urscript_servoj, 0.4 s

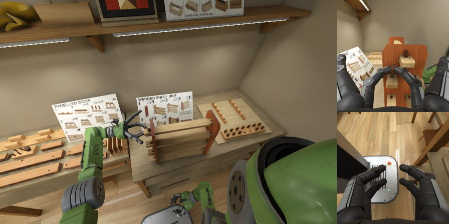R joints 36 -28 31 37 62 -87 -33, 183 -94 644, 0 71 -71, 100 0 0, 30, tips 18 -23 146, 18 23 146, -18 23 146, -18 -23 146. L joints 4 6 51 26 135 -127 38, 523 -21 1099, -14 -99 2, -99 14 0, 126, tips 18 102 130, 18 -101 130, -18 -10 146, -18 10 146. Torso joints 811. Base. Head -18 48. Camera 108 -24 1656, 64 -21 -74, -31 -95 0
servoj([0.6250, -0.4945, 0.5342, 0.6382, 1.0816, -1.5145, -0.5696]) # right
rq_move(195) # right
set_thumb([0.018, -0.023, 0.146]) # right
set_index([0.018, 0.023, 0.146]) # right
set_middle([-0.018, 0.023, 0.146]) # right
set_ring([-0.018, -0.023, 0.146]) # right
servoj([0.0620, 0.1064, 0.8871, 0.4534, 2.3495, -2.2105, 0.6620]) # left
rq_move(0) # left
set_thumb([0.018, 0.102, 0.130]) # left
set_index([0.018, -0.101, 0.130]) # left
set_middle([-0.018, -0.010, 0.146]) # left
set_ring([-0.018, 0.010, 0.146]) # left
set_torso([0.811])
set_base([0.000, 0.000, 0.0000])
set_head([-0.3149, 0.8365])

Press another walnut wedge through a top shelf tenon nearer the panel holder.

set_thumb([0.018, -0.024, 0.146]) # right
set_index([0.018, 0.022, 0.146]) # right
set_middle([-0.018, 0.022, 0.146]) # right
set_ring([-0.018, -0.024, 0.146]) # right
servoj([0.0253, 0.0345, 1.0005, 0.5449, 2.1402, -2.1502, 0.7303]) # left
set_middle([-0.018, 0.005, 0.139]) # left
set_ring([-0.018, -0.003, 0.140]) # left
set_base([0.000, 0.000, 0.0001])
